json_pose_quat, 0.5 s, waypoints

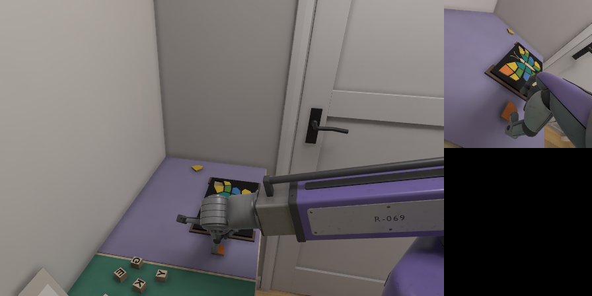R 546 201 29, 3 0 -100, 58 -81 1, 23, tips 16 19 106, 17 77 105, 6 36 86, -9 32 78, -18 32 70. Base. Camera 93 599 650, 66 -59 -47, -65 -76 2
{"arm": {"position": [0.546, 0.201, 0.029], "rotation": [0.004, 0.952, 0.306, 0.012], "gripper": 0.023, "thumb": [0.016, 0.019, 0.106], "index": [0.017, 0.077, 0.105], "middle": [0.006, 0.036, 0.086], "ring": [-0.009, 0.032, 0.078], "little": [-0.018, 0.032, 0.070]}, "base": [0.000, 0.000, 0.000]}

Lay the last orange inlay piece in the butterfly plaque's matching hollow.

{"arm": {"position": [0.534, 0.208, 0.008], "rotation": [0.001, 0.972, 0.233, 0.001], "gripper": 0.022, "thumb": [0.017, 0.020, 0.106], "index": [0.017, 0.076, 0.105], "ring": [-0.008, 0.031, 0.077], "little": [-0.018, 0.032, 0.071]}}
